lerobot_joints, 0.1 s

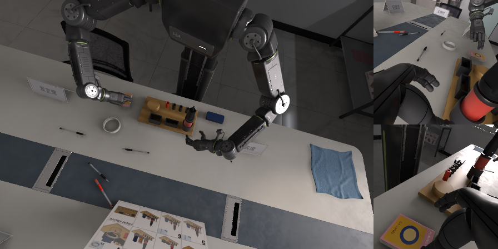R joints 55 53 -95 82 114 -72 -88, 338 -257 83, -35 -14 -93, -38 93 0, 78, tips 13 -6 105, 20 85 105, 5 85 106, -9 34 55, -18 32 50. L joints 6 48 -30 92 103 -64 -19, 347 182 116, -59 -53 -62, -74 65 15, 58, tips 13 -4 105, 20 -75 105, 5 -75 105, -8 -33 55, -18 -33 50. Torso joints 829. Base. Camera 679 180 935, -41 -6 -91, -44 89 14
{"right_j1.pos": 54.8, "right_j2.pos": 52.6, "right_j3.pos": -94.8, "right_j4.pos": 82.4, "right_j5.pos": 113.8, "right_j6.pos": -71.9, "right_j7.pos": -88.0, "right_grip.pos": 97, "right_thumb_x.pos": 12.8, "right_thumb_y.pos": -5.8, "right_thumb_z.pos": 104.6, "right_index_x.pos": 19.6, "right_index_y.pos": 84.9, "right_index_z.pos": 105.0, "right_middle_x.pos": 5.3, "right_middle_y.pos": 84.6, "right_middle_z.pos": 105.6, "right_ring_x.pos": -8.5, "right_ring_y.pos": 33.6, "right_ring_z.pos": 55.0, "right_little_x.pos": -18.0, "right_little_y.pos": 32.4, "right_little_z.pos": 49.9, "left_j1.pos": 5.9, "left_j2.pos": 48.1, "left_j3.pos": -30.5, "left_j4.pos": 91.9, "left_j5.pos": 103.2, "left_j6.pos": -64.5, "left_j7.pos": -19.1, "left_grip.pos": 72, "left_thumb_x.pos": 12.9, "left_thumb_y.pos": -4.1, "left_thumb_z.pos": 104.5, "left_index_x.pos": 20.1, "left_index_y.pos": -74.5, "left_index_z.pos": 105.3, "left_middle_x.pos": 4.8, "left_middle_y.pos": -74.6, "left_middle_z.pos": 105.4, "left_ring_x.pos": -8.0, "left_ring_y.pos": -33.4, "left_ring_z.pos": 55.2, "left_little_x.pos": -18.1, "left_little_y.pos": -32.9, "left_little_z.pos": 49.8, "t1.pos": 829.1, "forward.pos": 0.0, "left.pos": 0.0, "turn_left.pos": 0.0}

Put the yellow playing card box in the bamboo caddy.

{"right_j1.pos": 52.1, "right_j2.pos": 49.2, "right_j3.pos": -94.6, "right_j4.pos": 76.2, "right_j5.pos": 114.0, "right_j6.pos": -71.7, "right_j7.pos": -91.7, "right_grip.pos": 96, "right_thumb_x.pos": 12.8, "right_thumb_y.pos": -5.6, "right_thumb_z.pos": 104.3, "right_index_x.pos": 19.6, "right_index_y.pos": 85.0, "right_index_z.pos": 104.9, "right_middle_x.pos": 5.3, "right_middle_y.pos": 84.6, "right_middle_z.pos": 105.7, "right_ring_x.pos": -8.6, "right_ring_y.pos": 33.7, "right_ring_z.pos": 54.5, "right_little_x.pos": -17.7, "right_little_y.pos": 32.3, "right_little_z.pos": 49.8, "left_j1.pos": 5.9, "left_j2.pos": 48.1, "left_j3.pos": -30.5, "left_j4.pos": 91.9, "left_j5.pos": 103.2, "left_j6.pos": -64.5, "left_j7.pos": -19.1, "left_grip.pos": 72, "left_thumb_x.pos": 12.8, "left_thumb_y.pos": -4.4, "left_thumb_z.pos": 104.5, "left_index_x.pos": 20.1, "left_index_y.pos": -74.7, "left_index_z.pos": 105.3, "left_middle_x.pos": 4.8, "left_middle_y.pos": -74.8, "left_middle_z.pos": 105.4, "left_ring_x.pos": -8.0, "left_ring_y.pos": -33.9, "left_ring_z.pos": 55.8, "left_little_x.pos": -18.0, "left_little_y.pos": -32.9, "left_little_z.pos": 49.9, "t1.pos": 829.1, "forward.pos": 0.0, "left.pos": 0.0, "turn_left.pos": 0.0}
